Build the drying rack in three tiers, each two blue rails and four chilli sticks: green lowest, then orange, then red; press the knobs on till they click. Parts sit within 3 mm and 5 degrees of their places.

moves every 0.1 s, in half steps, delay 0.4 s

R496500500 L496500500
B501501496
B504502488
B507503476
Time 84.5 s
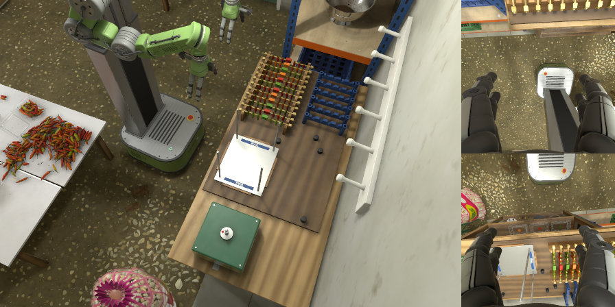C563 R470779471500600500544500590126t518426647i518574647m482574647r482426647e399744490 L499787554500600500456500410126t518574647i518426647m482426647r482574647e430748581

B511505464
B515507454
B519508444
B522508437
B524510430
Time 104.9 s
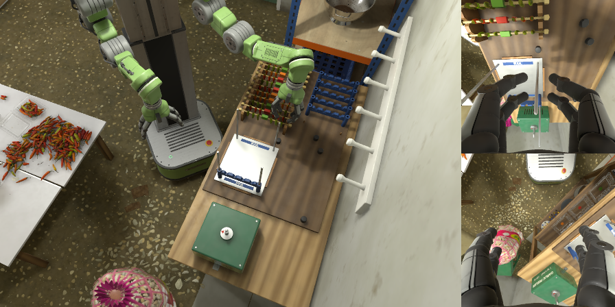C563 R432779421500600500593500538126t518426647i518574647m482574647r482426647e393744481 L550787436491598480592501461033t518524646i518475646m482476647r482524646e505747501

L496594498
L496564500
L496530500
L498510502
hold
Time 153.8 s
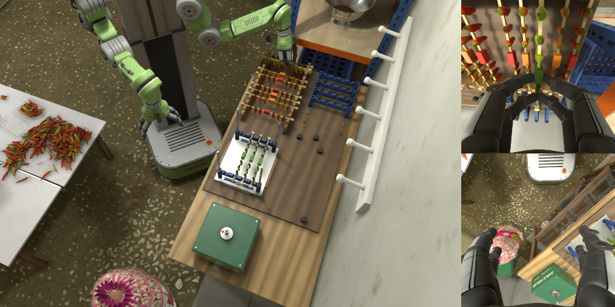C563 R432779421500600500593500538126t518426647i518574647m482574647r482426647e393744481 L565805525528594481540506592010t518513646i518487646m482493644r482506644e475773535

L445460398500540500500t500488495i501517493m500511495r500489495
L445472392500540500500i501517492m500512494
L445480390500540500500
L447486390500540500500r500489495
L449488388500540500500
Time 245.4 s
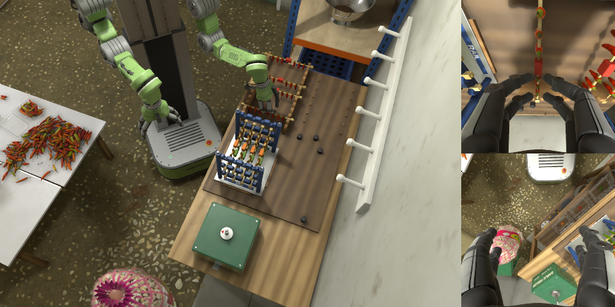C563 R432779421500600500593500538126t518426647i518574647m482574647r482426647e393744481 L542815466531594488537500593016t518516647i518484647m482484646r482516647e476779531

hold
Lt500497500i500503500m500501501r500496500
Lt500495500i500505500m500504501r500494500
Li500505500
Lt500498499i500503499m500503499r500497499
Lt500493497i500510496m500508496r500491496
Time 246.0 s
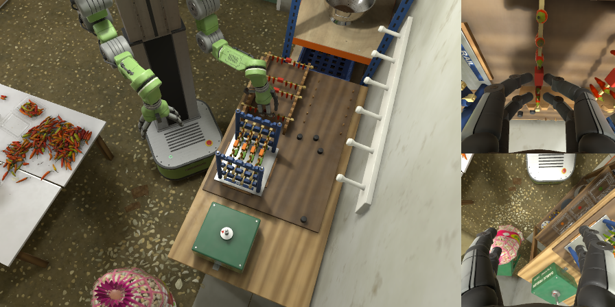C563 R432779421500600500593500538126t518426647i518574647m482574647r482426647e393744481 L541821466531594488537500593016t518516647i518484647m482484646r482516647e475780532

Lt500488494i500517492m500514492r500485492
L500496502t500487494i500519491m500515492r500484492
L498484502t500485494i500519491m500513494r500487494
L498472502t500486494
L498468500
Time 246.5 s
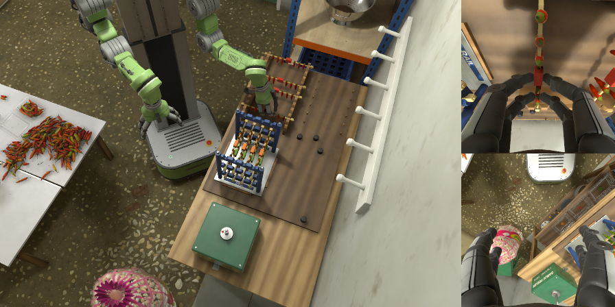C563 R432779421500600500593500538126t518426647i518574647m482574647r482426647e393744481 L541821466531594488537500593010t518513647i518487647m482490646r482509646e475780532

L498472502r500488494
L498482502
hold
L500498500
hold
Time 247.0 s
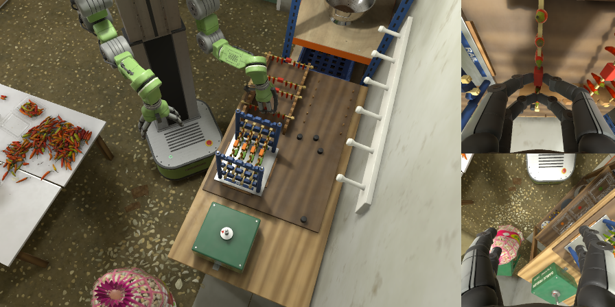C563 R432779421500600500593500538126t518426647i518574647m482574647r482426647e393744481 L541816466531594488537500593008t518512646i518488646m482493644r482505644e476780531

L498494502500502502500
L498474502500510502500
L498450500500520500500
L496420496500532500500
L496398494500542500500
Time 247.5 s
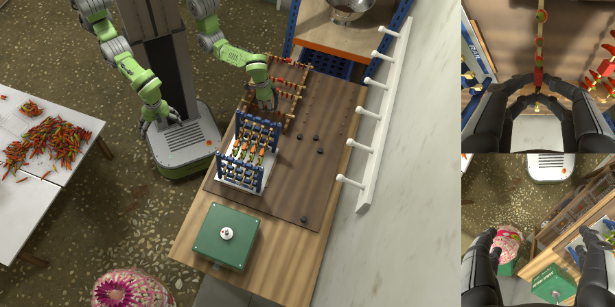C563 R432779421500600500593500538126t518426647i518574647m482574647r482426647e393744481 L541814466531594488537500593008t518512646i518488646m482493644r482505644e476780531

L492386484500548500500
L489388474502550500500
L487398464502546500500
L483410455500544500500
L480416445500546500500
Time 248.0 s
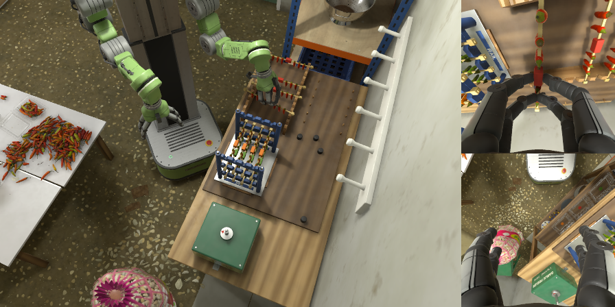C563 R432779421500600500593500538126t518426647i518574647m482574647r482426647e393744481 L541798465527594481558500582008t518512646i518488646m482493644r482505644e480778527

L476418431500548500500
L475426415498550500500
L475442401498550500500
L477466391498550500500
L479488387498550500500
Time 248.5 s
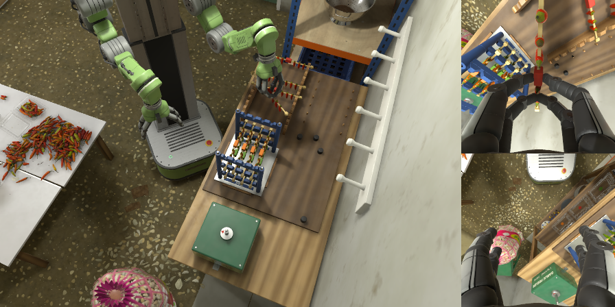C563 R432779421500600500593500538126t518426647i518574647m482574647r482426647e393744481 L537774456517595473585499553008t518512646i518488646m482493644r482505644e488761517

L483508387496550500500
L485522390496550500500
L487530400496546500500
L491534416496540498500
L496540446496528498500
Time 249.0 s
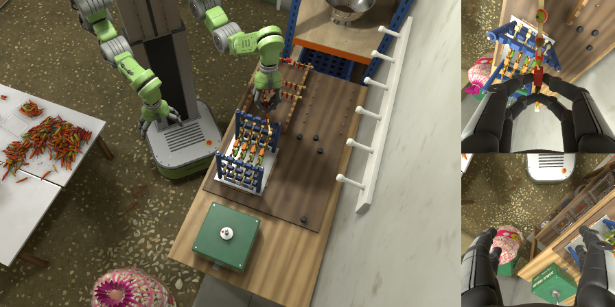C563 R432779421500600500593500538126t518426647i518574647m482574647r482426647e393745481 L530760427501595469600500504008t518512646i518488646m482493644r482505644e496747498

L497548476496514500500
L500552496
L502554504498500498500
L500544504
L498530500
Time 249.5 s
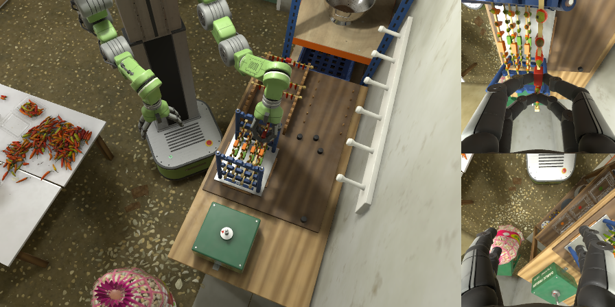C563 R432779421500600500593500538126t518426647i518574647m482574647r482426647e393744481 L526770402489595471594501465008t518512646i518488646m482493644r482505644e501744482

L498516500
L500504502
hold
hold
Lt500487494i500518492
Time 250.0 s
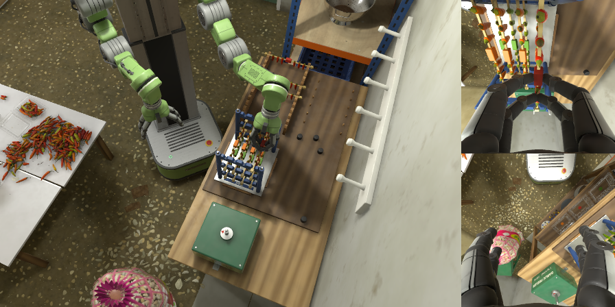C563 R432779421500600500593500538126t518426647i518574647m482574647r482426647e393744481 L526782401488595471593500463008t518512646i518488646m482493644r482505644e500750484

Lt500494498i500509497m500506498r500494498
Lt500501500i500500501m500500501r500500501
L500500502i500499500m500499500r500501500
L500496502t500501499i500499499m500499499r500501499
L498478502t500502500i500498499m500498499r500502499
L500462506t500502500
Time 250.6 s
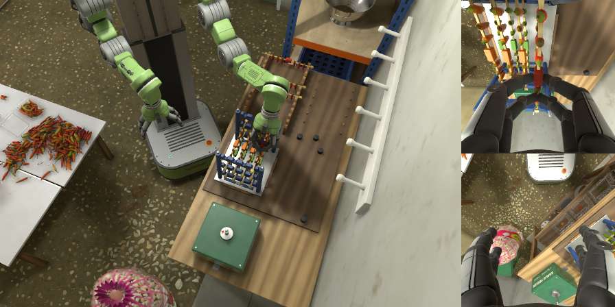C563 R432779421500600500593500538126t518426647i518574647m482574647r482426647e393744481 L526783401488595470593500463009t518513647i518487646m482493644r482505644e500750484

L503460522498490500500
L507468546500478500500m500497501r500506501
L514472576500468500500m500495502r500507502
L523476601500458500500m500495502
L527486615500452502500m500496502r500504502
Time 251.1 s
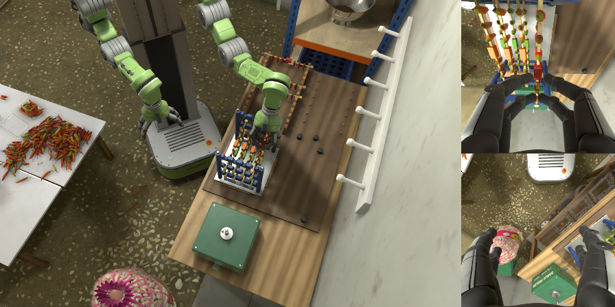C563 R432779421500600500593500538126t518426647i518574647m482574647r482426647e393744481 L527778402489595470593500464015t518516646i518485646m482490644r482508644e500749484

L527498617502450502500
L527516615502450500500e472528575
L527532613502450500500r500501500e466532575
L527542609502450500500e466536573
L527550607502452500500
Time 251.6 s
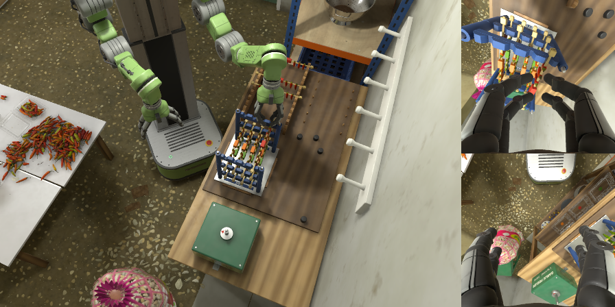C563 R432779421500600500593500538126t518426647i518574647m482574647r482426647e393744481 L533772426500594466600500500016t518516647i518484646m482485646r482515646e497755498

L527558605502450500500
L527562603502450500500
L527564601502450500500
L527564597502450500500
L527566597502450500500
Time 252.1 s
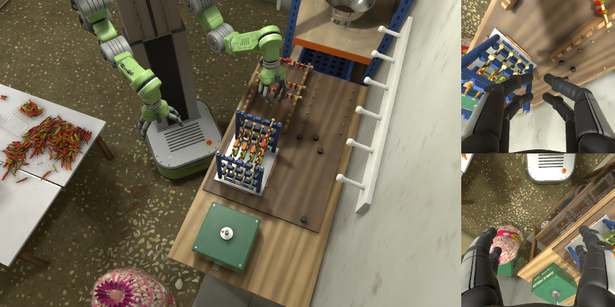C563 R432779421500600500593500538126t518426647i518574647m482574647r482426647e393744481 L540781453513594469592500540016t518516647i518484646m482484646r482516647e488765519

L527566595502450500500
L523562587502454498500
L520556575500462498500
L513544548500474498500
L505534524502486500500
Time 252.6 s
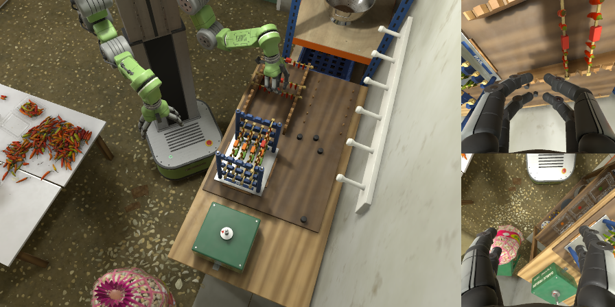C563 R432779421500600500593500538126t518426647i518574647m482574647r482426647e393744481 L549800482526595480560500580016t518516647i518484646m482484646r482516647e477774532

L502518508
hold
L498498502
hold
hold
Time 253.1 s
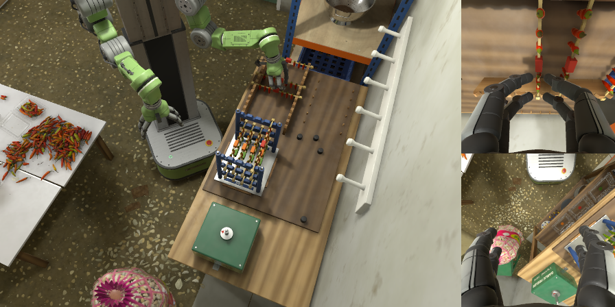C563 R432779421500600500593500538126t518426647i518574647m482574647r482426647e393744481 L554813496530595488538500593016t518516647i518484646m482484646r482516647e469777537

hold
L498518500
L498536500
L498538500
L500532502
L500518502
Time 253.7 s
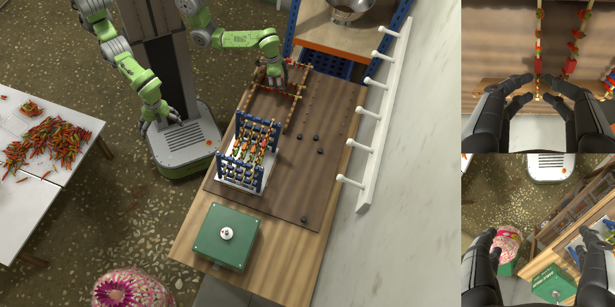C563 R432779421500600500593500538126t518426647i518574647m482574647r482426647e393744481 L554813496530595488538500593016t518516647i518484646m482484646r482516647e469777537

hold
hold
hold
L498498502t500495500i500504500m500505500r500495500
L498498502500498500500
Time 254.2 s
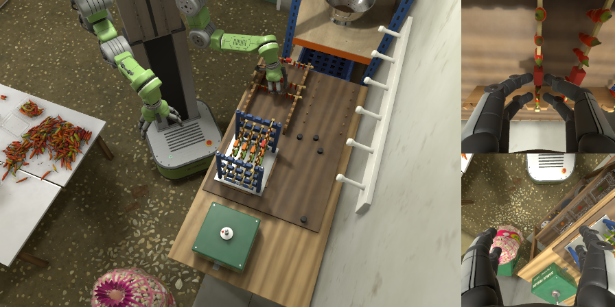C563 R432779421500600500593500538126t518426647i518574647m482574647r482426647e393744481 L554821496530595488538499593016t518516647i518484646m482484646r482516647e468777538

hold
Lt500498499i500504499m500503499r500497499
Lt500493496i500511495m500509495r500490495
Lt500488494i500518492m500516492r500484492
L498492500t500487494i500519491m500515492r500485492
L498478500m500513494
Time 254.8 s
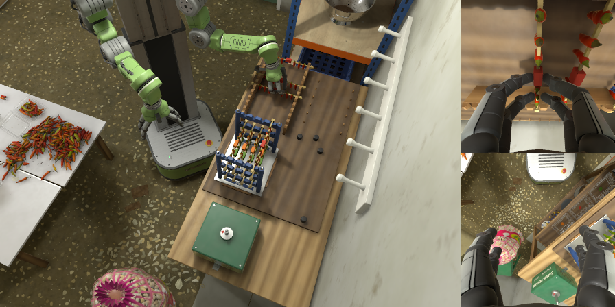C563 R432779421500600500593500538126t518426647i518574647m482574647r482426647e393744481 L554821496530595489537499593011t518513647i518486647m482489647r482512647e468777538

L498468502r500488494
L500466502
L500474502
hold
hold
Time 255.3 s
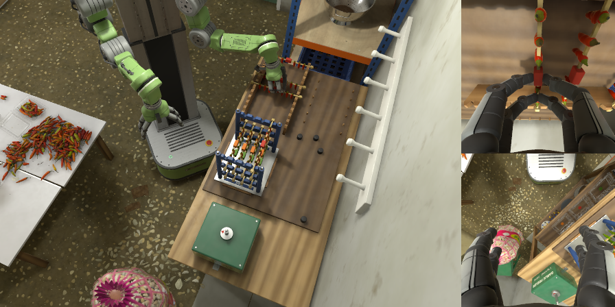C563 R432779421500600500593500538126t518426647i518574647m482574647r482426647e393744481 L553819496530595489537500593009t518512646i518487646m482494643r482506643e468777538

hold
L498474498500508500500
L496446494500518500500
L491420480500530500500
L485404464500538500500
